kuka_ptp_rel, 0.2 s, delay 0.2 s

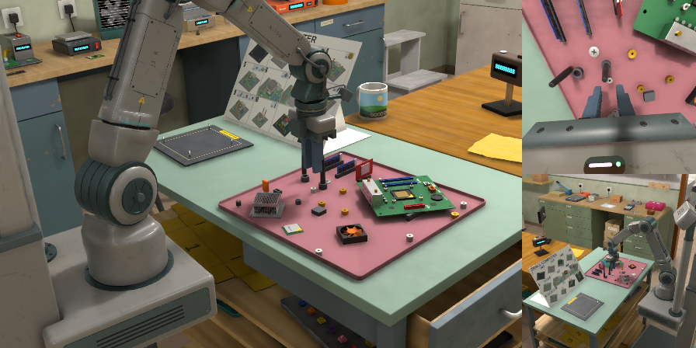R joints -15 21 -16 112 8 47 -2, 510 19 71, 0 0 -100, -3 -100 0, 23. Torso joints 413. Base. Camera -265 -983 626, 49 77 -41, 83 -56 -6

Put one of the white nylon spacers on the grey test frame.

PTP_REL {A1 0.38, A2 1.14, A3 0.29, A4 0.51, A5 0.46, A6 -1.61, A7 -0.48}
